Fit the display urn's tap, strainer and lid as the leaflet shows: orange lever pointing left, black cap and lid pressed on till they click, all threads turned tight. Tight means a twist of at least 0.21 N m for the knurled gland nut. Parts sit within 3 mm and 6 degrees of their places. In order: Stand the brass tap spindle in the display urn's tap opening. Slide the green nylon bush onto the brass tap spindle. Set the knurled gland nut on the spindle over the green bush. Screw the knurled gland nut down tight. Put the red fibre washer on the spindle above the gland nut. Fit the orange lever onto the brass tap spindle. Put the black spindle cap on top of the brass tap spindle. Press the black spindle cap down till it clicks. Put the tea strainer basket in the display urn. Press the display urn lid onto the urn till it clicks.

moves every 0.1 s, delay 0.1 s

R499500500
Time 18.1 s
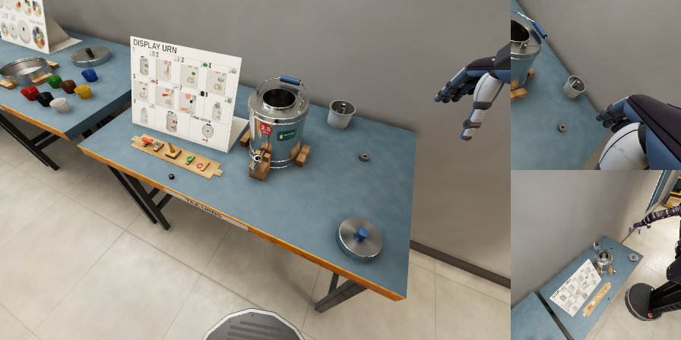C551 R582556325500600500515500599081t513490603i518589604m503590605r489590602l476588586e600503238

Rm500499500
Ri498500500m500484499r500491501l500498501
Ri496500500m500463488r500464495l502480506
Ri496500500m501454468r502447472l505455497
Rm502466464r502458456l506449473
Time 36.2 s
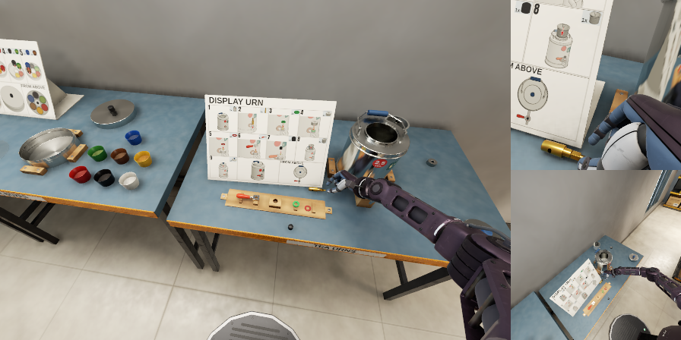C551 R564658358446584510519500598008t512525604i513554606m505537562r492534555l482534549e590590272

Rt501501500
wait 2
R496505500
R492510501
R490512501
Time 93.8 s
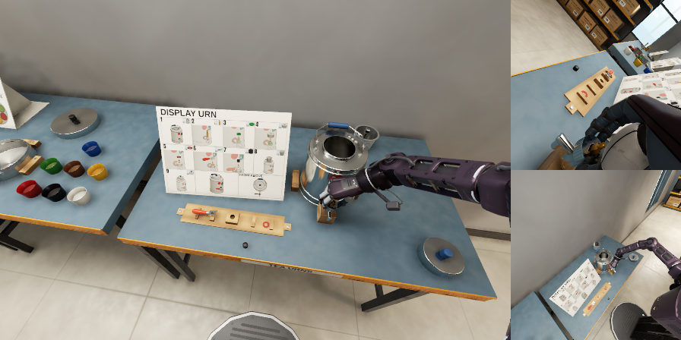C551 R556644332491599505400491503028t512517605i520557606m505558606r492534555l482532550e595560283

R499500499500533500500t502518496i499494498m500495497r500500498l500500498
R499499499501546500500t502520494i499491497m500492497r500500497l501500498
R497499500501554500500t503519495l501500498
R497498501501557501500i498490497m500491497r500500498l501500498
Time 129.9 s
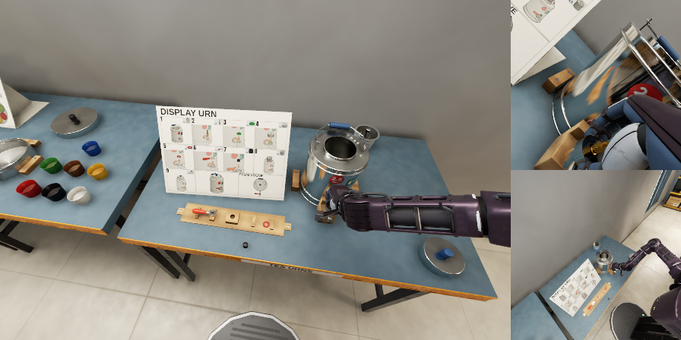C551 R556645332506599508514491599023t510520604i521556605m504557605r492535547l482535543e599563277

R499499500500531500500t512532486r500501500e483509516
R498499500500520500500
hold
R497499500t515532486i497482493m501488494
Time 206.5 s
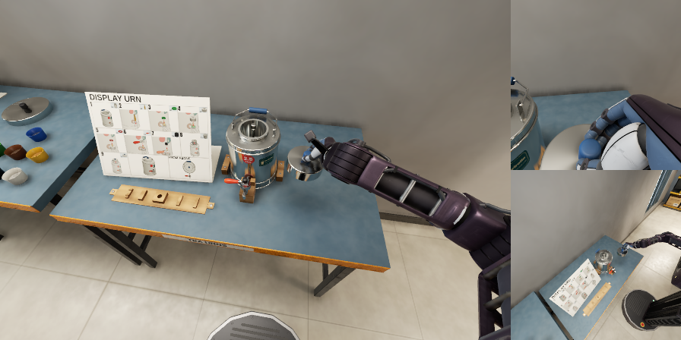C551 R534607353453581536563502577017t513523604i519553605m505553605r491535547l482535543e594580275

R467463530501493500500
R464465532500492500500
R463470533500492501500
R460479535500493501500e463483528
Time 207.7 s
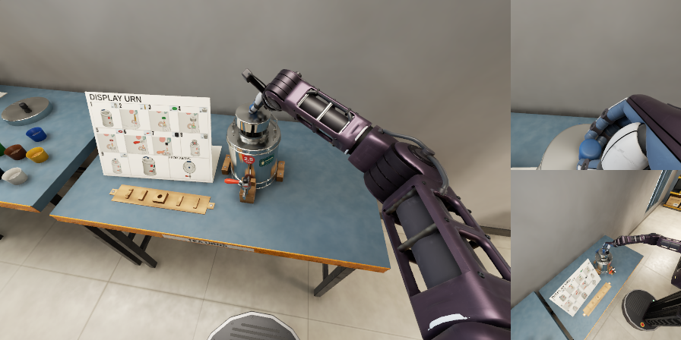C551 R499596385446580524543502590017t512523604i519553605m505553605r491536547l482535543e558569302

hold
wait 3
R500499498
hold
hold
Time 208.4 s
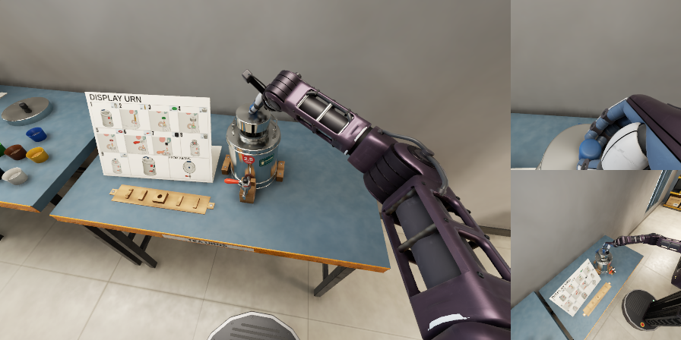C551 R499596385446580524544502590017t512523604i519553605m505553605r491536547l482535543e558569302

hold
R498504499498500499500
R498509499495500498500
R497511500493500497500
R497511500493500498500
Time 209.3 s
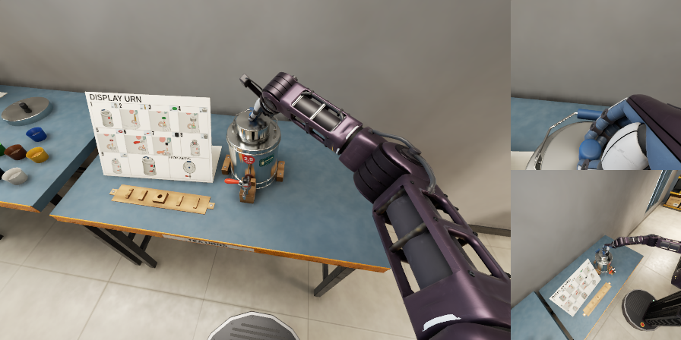C551 R499603385448584516544510589017t512522604i519552604m505553605r491536547l482535543e553570303

R500508500t504521493i500495498
hold
hold
hold
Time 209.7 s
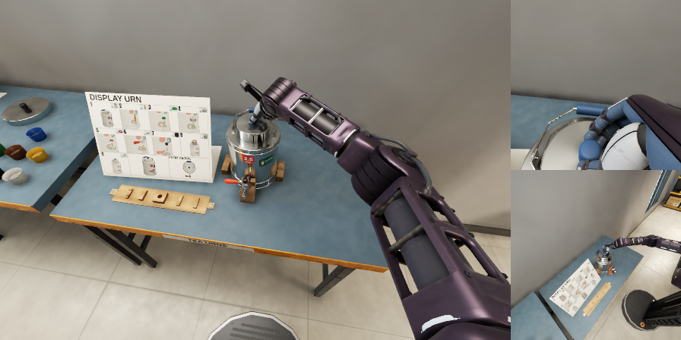C551 R499605385449584516544510589017t512522604i520551604m505553605r491536547l482535543e553571303

hold
R498505499
R498509499
R498512499
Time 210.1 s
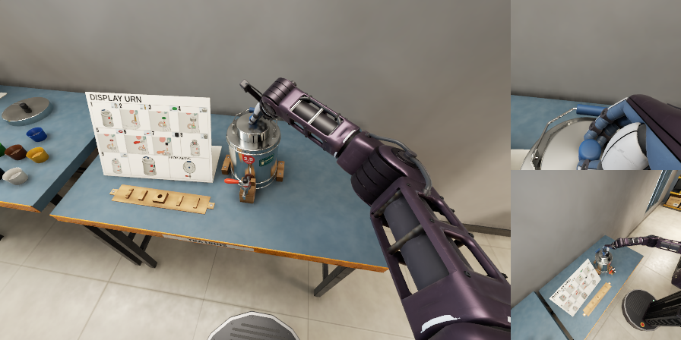C551 R499605385449584517544509589017t512522604i520551604m505553604r491536547l482535543e553571303

R497515500
R497518500t502519494i498493498m499491497
R497521499
R497521500
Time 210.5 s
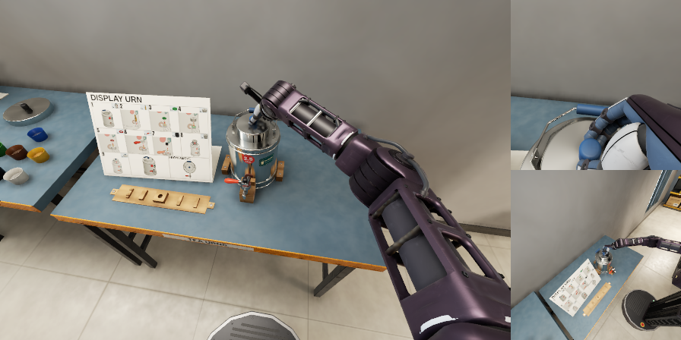C551 R499606386448584518544508590017t512522604i520551604m506553603r491536547l482535543e552572304

hold
hold
hold
R498514499
R499508499
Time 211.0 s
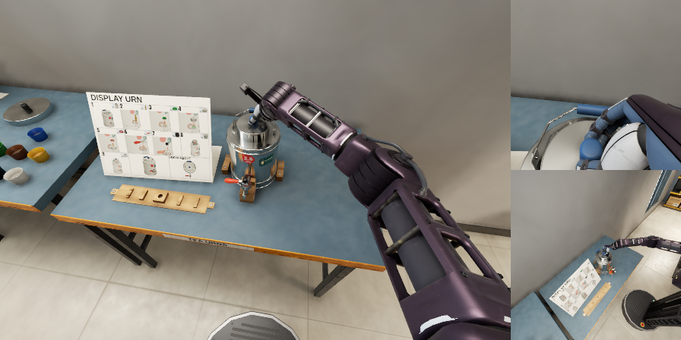C551 R499607386448584518544507590017t513522604i519551604m506553602r491536547l482535543e552572304

R499503499
R499498498e503495501
R499497498
R499496499
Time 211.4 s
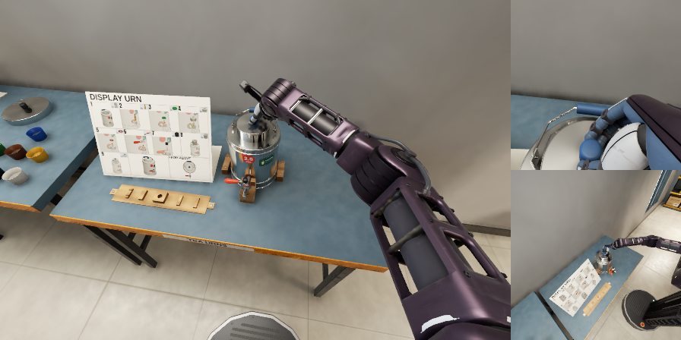C551 R499605385449584516544509589017t512522604i519551604m505553604r491536547l482535543e553571302

hold
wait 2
Rt503515496i500495499m500493498
R500496498t501505499i500498499m500497499
Rt500499500i500501500m500501500
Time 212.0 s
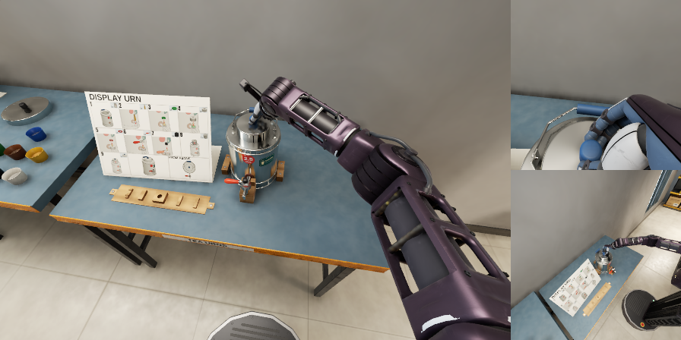C551 R499605385449584516544510589018t511522604i519551605m505553604r491536547l482535543e553570302

R500496498t500497500i499503500m500503500
R503492497t500495500i499505500m500505500
R506487496t501492500i500510500m500510500r500500501l500499503
R507482493t501495500i501510500m500508500r500498505
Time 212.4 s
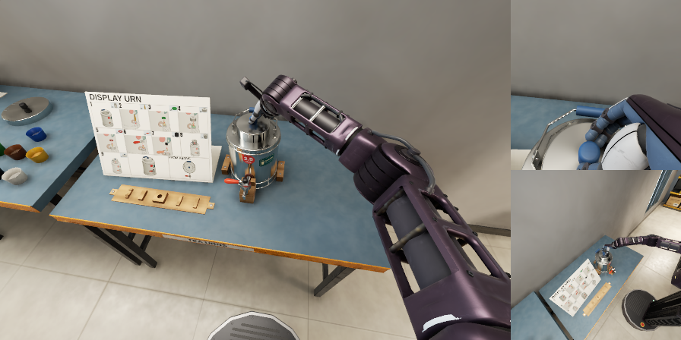C551 R499603384449584516544510589024t511519604i519555605m505556605r491536547l482535543e554570302

R506478490t501498500i501506500r500500504l501499505
R504479490r500499502l501499503
R502483492r500500502
R501490495l500500501
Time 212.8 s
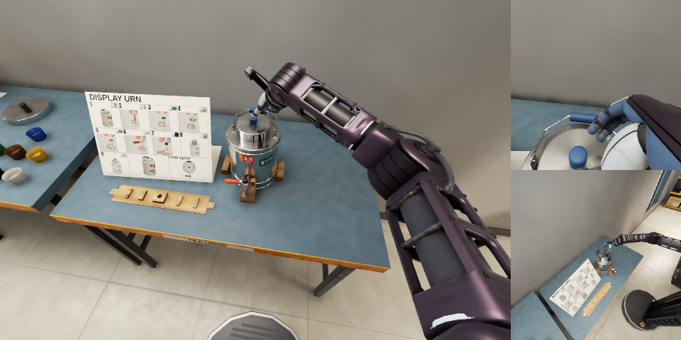C551 R502595381449584516544510589037t512514604i520564605m505564605r491535551l482533547e559567302

Rr500500503l500500501
Rr500500502l500500501
R498500499r500500502l500500501
Rl500500501
hold
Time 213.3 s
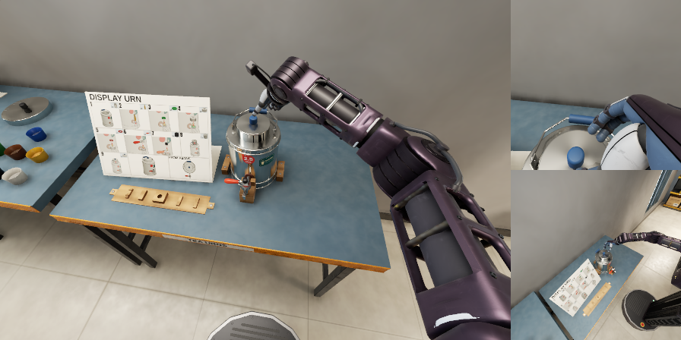C551 R503593380449584516544510589037t512514604i520564605m505564605r492534555l482533549e560566302

Ri500500501
Rt501498501i500504502m500496499
Rt501490501i498512502m499486490
Rt501482500i496519499m499476475
Rt500480498i494519497m500480467
Rt500485498i495512497m501489470
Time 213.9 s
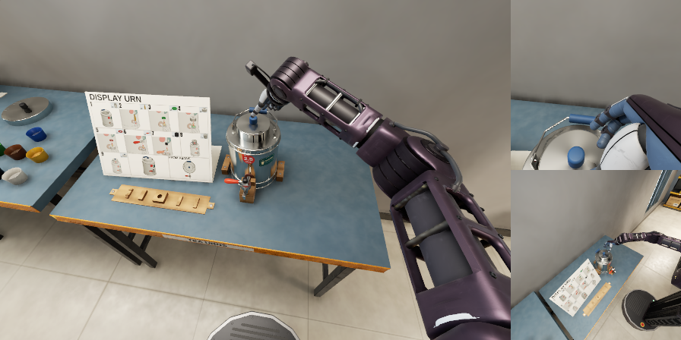C551 R503593380449584516544510589045t513504606i518577607m504548593r492534555l482533549e560566302

Ri498506498m501496487
Ri499502499m501498494
Rm500500497
Ri499500500m500500497
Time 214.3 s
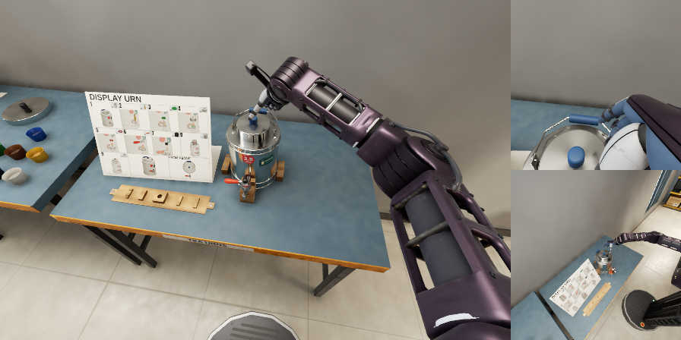C551 R503593380449584516544510589060t513490603i514589604m505536565r492534555l482533549e560566302

hold
hold
hold
R498499488501499501500t500516501i500483502
R497499476502498501500
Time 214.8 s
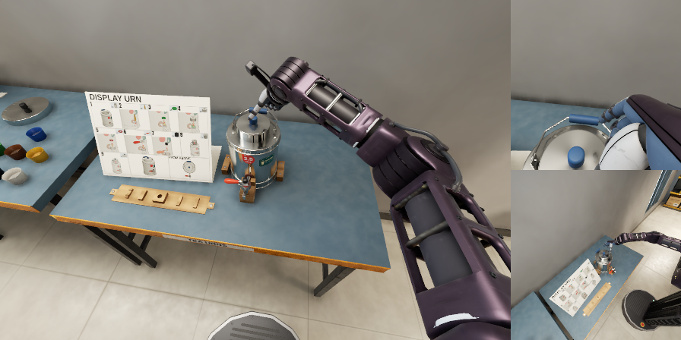C551 R503593380448584516544510589059t513490603i513588604m505536563r492534555l482533549e560566302

R497500464503496502500t500513500i500486500e526509489
R496503455503494503500t500511500i500489500e529511486
R496510452503493503500t500514500i500488500e529516483
R495519453503493503500t500505500i500497500e526522480
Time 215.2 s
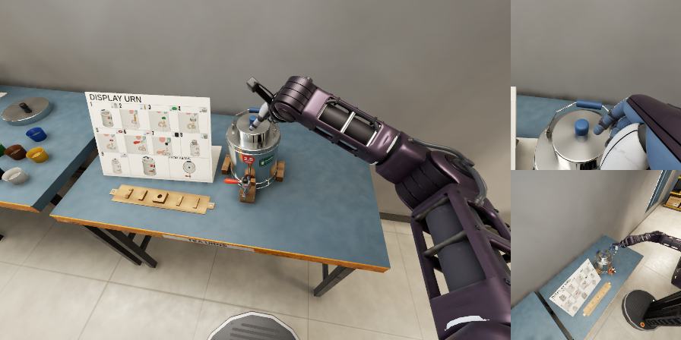C551 R501594365445582516538507592030t513510605i513567605m505536562r492534555l482533549e569570298

R496530459504492503500t501509499i501493499m500500498r500500499l501500499e522527478
R497539466504492504500t500502500i500496500m500501500r500499500l501500501e518530476
R498545474503493504500t500503500m500500501e514531476
R499548481503494503500t500503500i500497500m500500501l500500501e510529477
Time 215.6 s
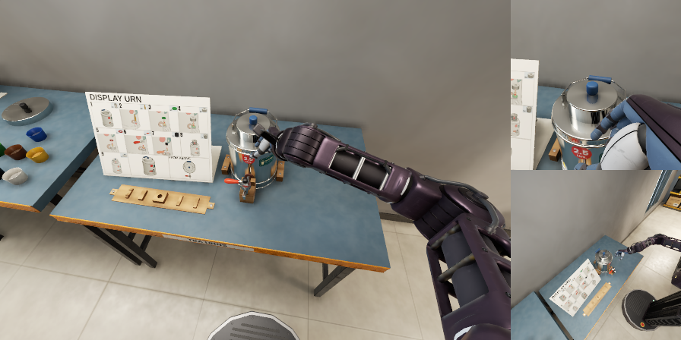C551 R500607350439578515528503596018t513518604i513560605m505537562r492534555l482533550e578580289

R500548486503494502500t500511498i501489498m500500498r500500498l500500498
R499545489503494502500t500503499i500496499m500500499r500501500l500500499
R500536491502496502500t499498500i499503500m500500501r500500501l500500501
R500525494501497502500i499506501l500500501
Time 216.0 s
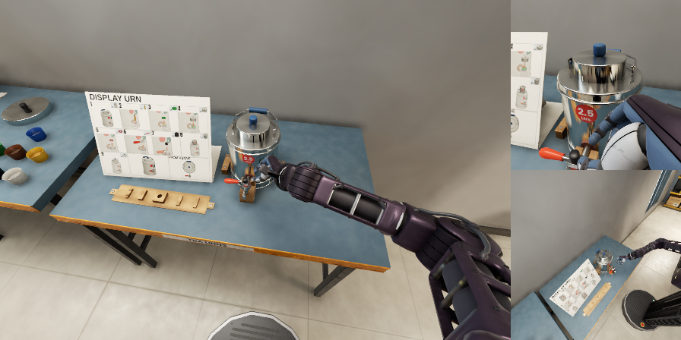C551 R500625344435575513520500598009t513524603i513554604m505537561r492534555l482533549e581591280

R499512496501499501500t500497501m500500501
hold
hold
hold
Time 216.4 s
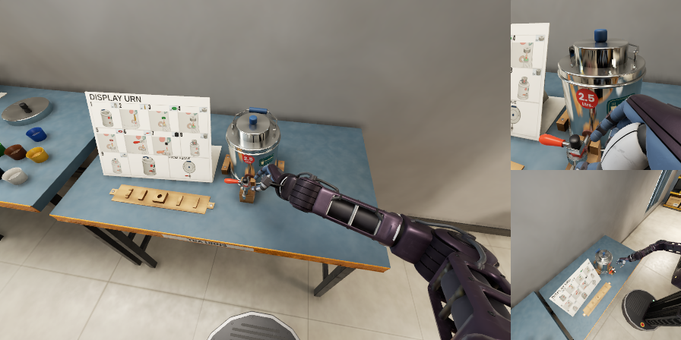C551 R500630343434574513519500598015t513520604i513559605m505537563r492533556l482533550e581595277

R499500500
hold
R496500502499500498500t500501500i500499500
R491501504499500494500
R484502508498500489500
R478503511497500485500e472490527
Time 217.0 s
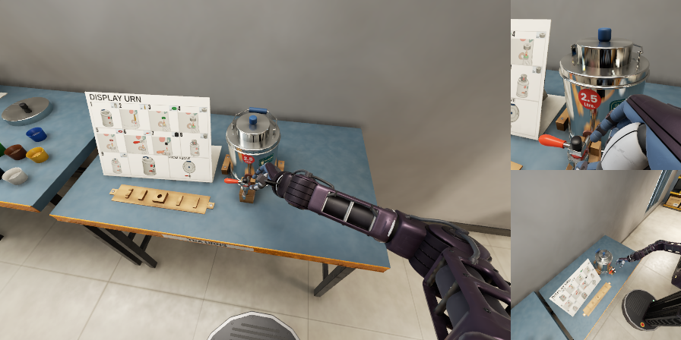C551 R498630344438578512519500598014t513520604i513558605m505537563r492533556l482533550e579595279

R475503514497500483500e465486530
R474504514497500482500
R474505513496500481500
R474505512496500481500
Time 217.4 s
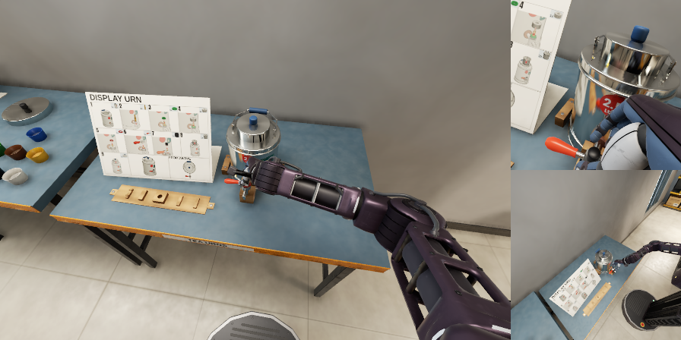C551 R489633350458590508519500598014t513520604i513558605m505537563r492533556l482533550e566591290

R475508511498500485500
R477515508499500491500
R484518504
R491518501
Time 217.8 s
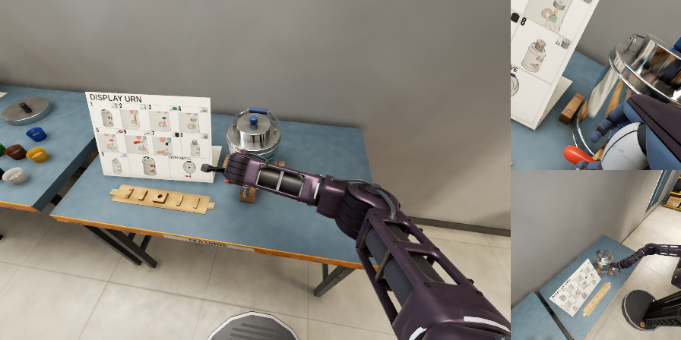C551 R481638354475597504518500598014t513520604i513558605m505537563r492533556l482533550e549588296

R497513500
hold
R500501499
hold
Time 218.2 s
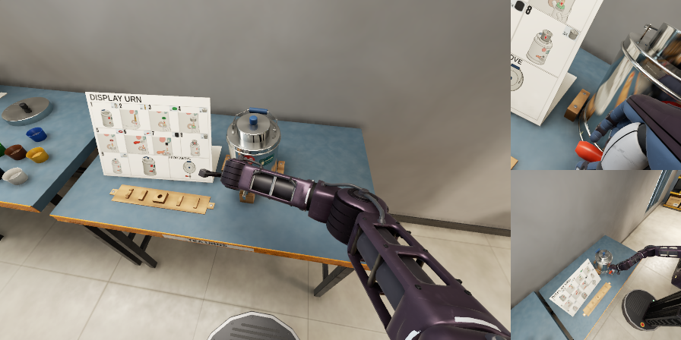C551 R479642354475597505518500598014t513520604i513558605m505537563r492533556l482533550e545590295

hold
Rt500505500i500496500
hold
Rt500505500i500496500
Rt500504500i500495500
Rt499504500
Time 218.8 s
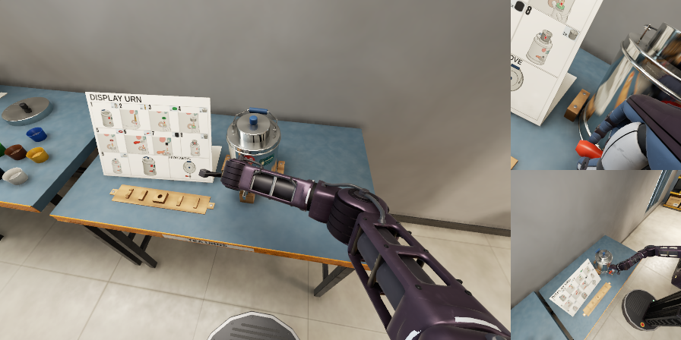C551 R479642354475597505519500598008t513525605i513554605m505537563r492533556l482533550e545590295

Rt499500500
Rt500502499i500498499m500500499r500500499
Rl500500499
Ri500499499m500500498r500501498
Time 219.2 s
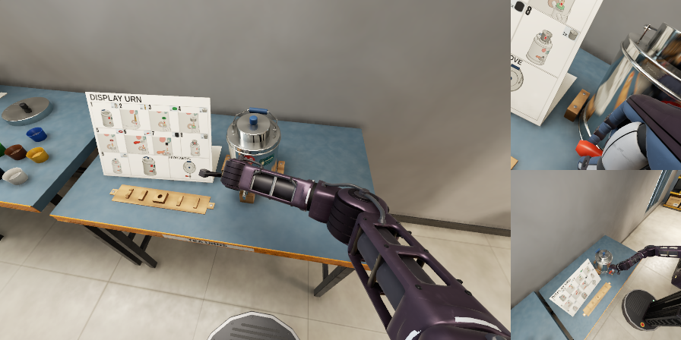C551 R479642354475597505519500598006t512526605i513552606m505537562r492533555l482533550e545590295

hold
Ri500499500
hold
hold
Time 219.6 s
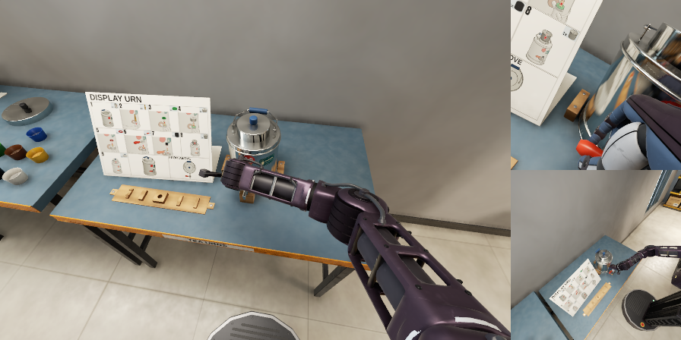C551 R479642354475597505519500598006t513526604i513553605m505537561r492534554l482533549e545590295

Rl501500499
R500499499
R502497498
hold
R500499499
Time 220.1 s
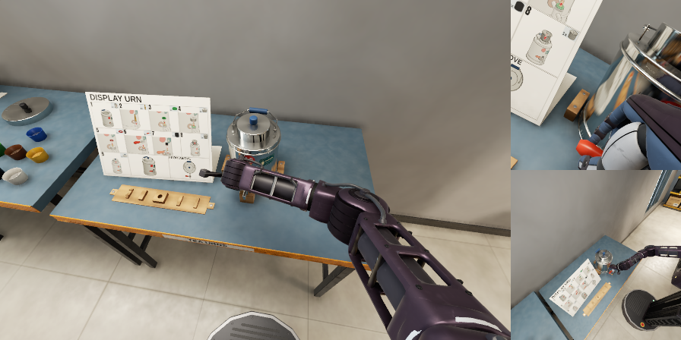C551 R480642354475597505519500598006t513526604i513553605m505537561r492534554l483533548e546590295

hold
hold
R499500499
hold
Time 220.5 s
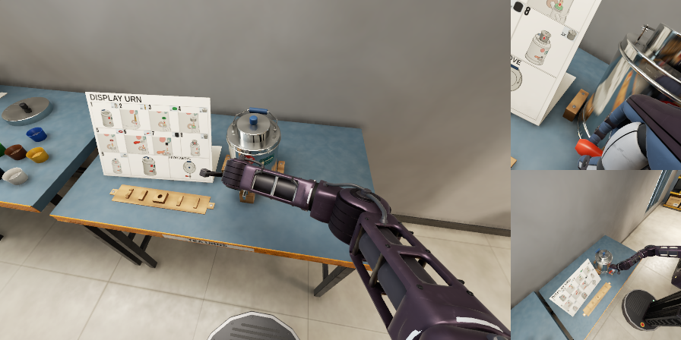C551 R480642354475597505519500598006t513526604i513553605m505537561r492534553l483533548e546590295

hold
Rt500501500
Ri500499500
Rt500499500i500501500
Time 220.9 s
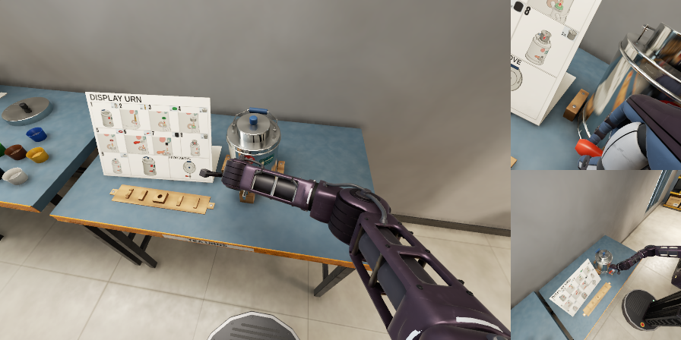C551 R480642354475597505519500598006t513526604i513553605m505537561r492534553l483533548e546590295

Rt500497500i500504500
Rt500497500
hold
Rm500500501r500500501l500500501
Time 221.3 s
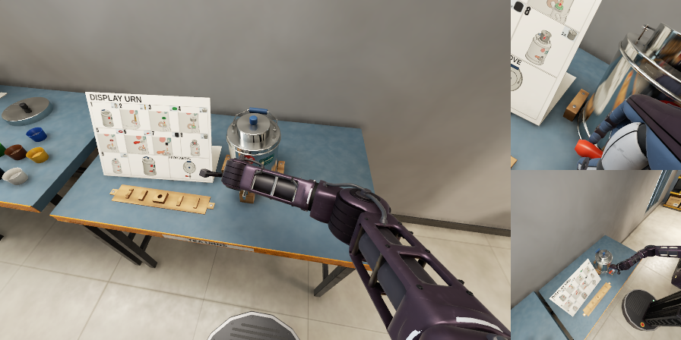C551 R480642354475597505519500598010t513524604i513556605m505537560r492534553l483533548e546590295

Rt500499500
R499498499m500500502r500500501l500500501e501496503
R501487499m500500501r500500501l500500501
R504477497500500501500
R513478493501500507500
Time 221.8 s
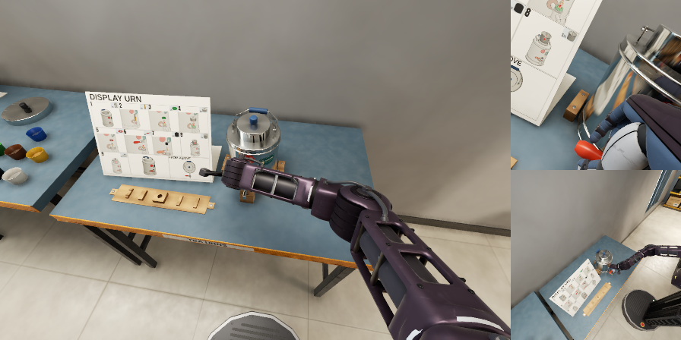C551 R480640354475597505519500598012t512522604i513557606m505537562r492534555l482533550e546588296

R522486488502500514500
R530491485503500519500
R532493484504500520500e553511474
R531494484504500519500e549509471
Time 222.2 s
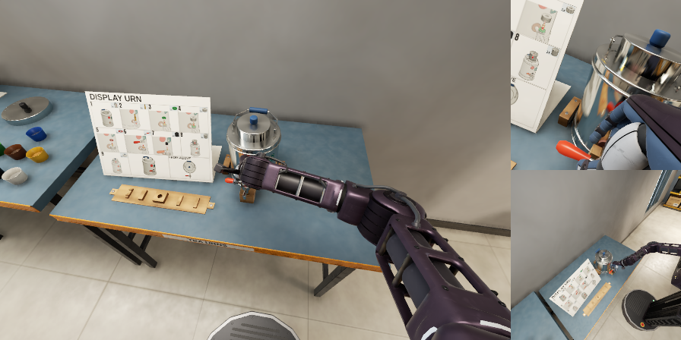C551 R487633350459591507519500598012t512522604i513557606m505537562r492534555l482533550e561590292

R528495484504500518500e543508469
R522496487503500515500
R515497491502500510500
R507499496500500505500
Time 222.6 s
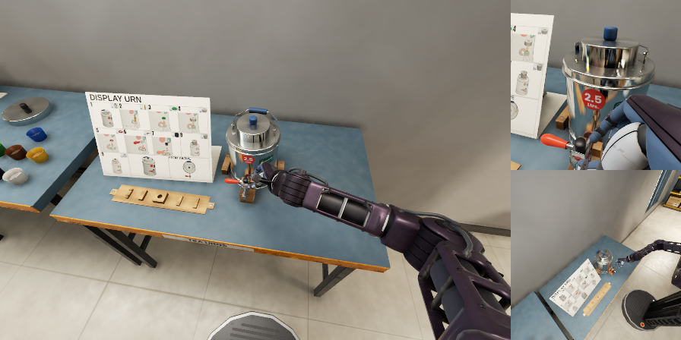C551 R498631344438578512519500598012t512522604i513557606m505537562r492534555l482533550e579594280

R501500499500500502500
R499500500
hold
hold
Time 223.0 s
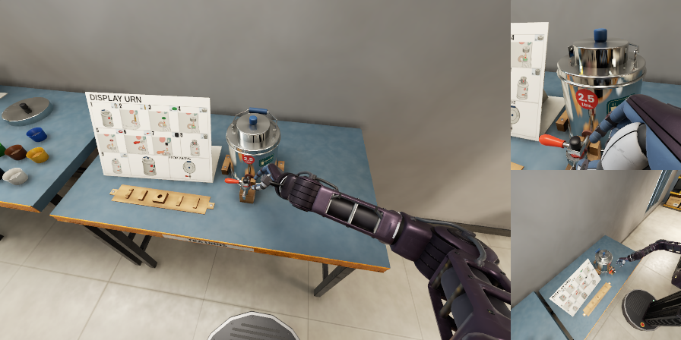C551 R500630343434574512519500598012t512522604i513557606m505537562r492534555l482533550e581594278

R501491491t500488500i500511500
R504482482t500486500i500514500
R507473473
R507469469
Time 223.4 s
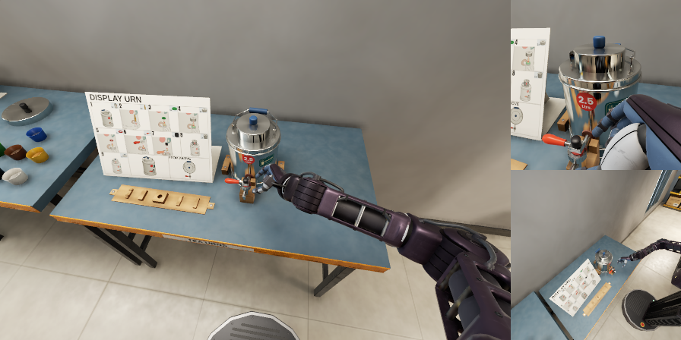C551 R502625339434574513519500598028t512512605i513568606m505537562r492534555l482533550e584593276

R505472473
R503480480
R501490489
R500496496
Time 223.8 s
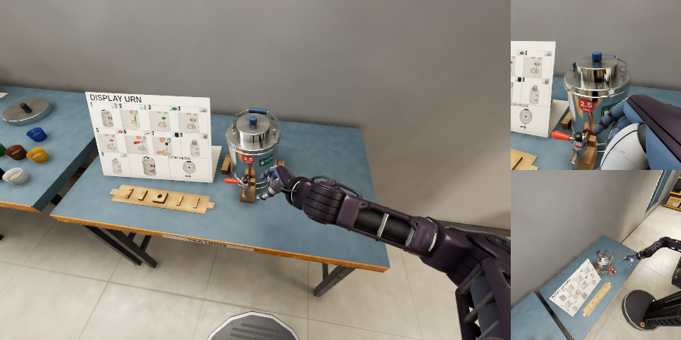C551 R504615329434574513519500598032t512509604i513571606m505537562r492534555l482533550e590590273

hold
hold
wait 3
R498500500
hold
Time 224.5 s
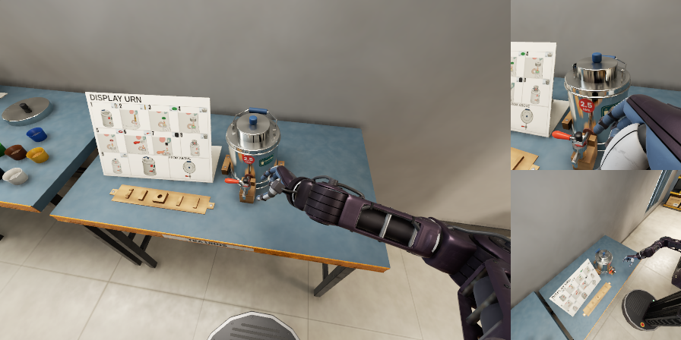C551 R504615329434574512519500598032t512509604i513571606m505537562r492534555l482533550e590590273

hold
R499500500
hold
hold
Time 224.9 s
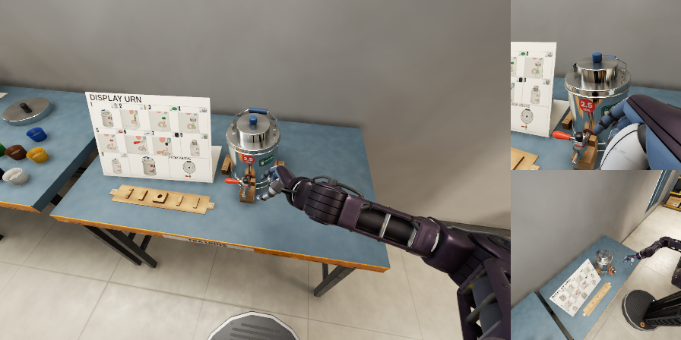C551 R504615329434574512519500598032t512509604i513571606m505537562r492534555l482533550e590590273

hold
hold
hold
hold
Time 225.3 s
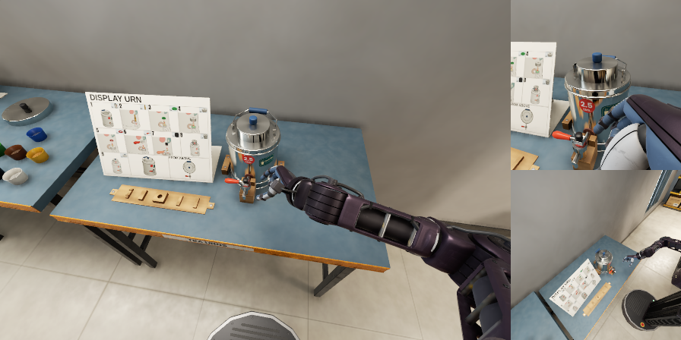C551 R504615329434574512519500598032t512509604i513571606m505537562r492534555l482533550e590590273

done
